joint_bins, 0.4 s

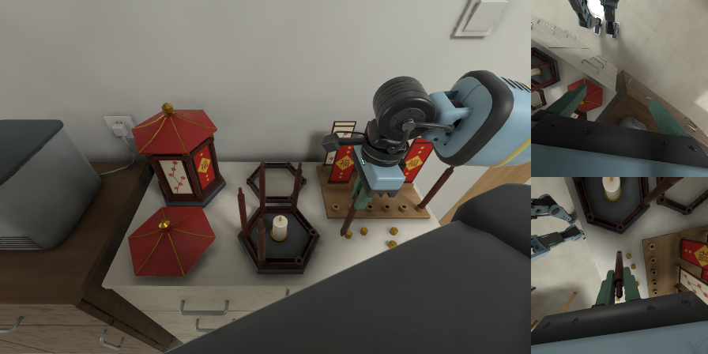R joints 89 77 -73 134 -90 95 -11, 317 -329 198, 1 0 -100, 92 -38 1, 15. L joints 124 56 -75 132 -56 105 -97, 269 226 371, 0 0 -100, 0 100 0, 110. Torso joints 502. Base. Head -23 46. Camera 109 -31 578, 64 -27 -72, -39 -92 0

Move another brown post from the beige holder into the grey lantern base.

135 69 122 139 126 138 196 12 129 128 128 128 129 128 128 255 127 128 128 128 128 128
